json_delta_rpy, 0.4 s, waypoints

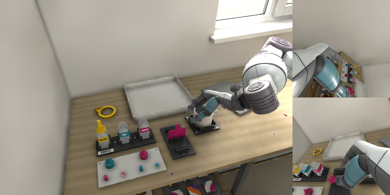R 744 -291 147, 71 22 -67, 25 -97 -6, 17, tips 21 32 153, 23 84 155, 8 54 93. L 618 212 356, 35 -92 -18, -82 -39 43, 119, tips 21 13 152, 30 -130 154, 6 -130 154. Base. Camera 821 304 670, 14 -79 -59, -99 -13 -6

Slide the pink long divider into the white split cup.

{"right": {"position": {"x": 10.8, "y": 8.7, "z": -7.7}, "rotation": {"roll": -0.5, "pitch": 0.2, "yaw": -6.8}, "thumb": {"thumb_x": -0.2, "thumb_y": 0.1, "thumb_z": 0.0}, "index": {"index_x": -0.2, "index_y": -0.1, "index_z": -0.1}, "middle": {"middle_x": -0.1, "middle_y": 0.1, "middle_z": 0.2}}, "left": {"position": {"x": -0.2, "y": -0.1, "z": 0.2}, "rotation": {"roll": -0.1, "pitch": 0.0, "yaw": -0.1}}, "base": {"forward": 0.1, "left": -0.1, "turn_left": 0.0}}
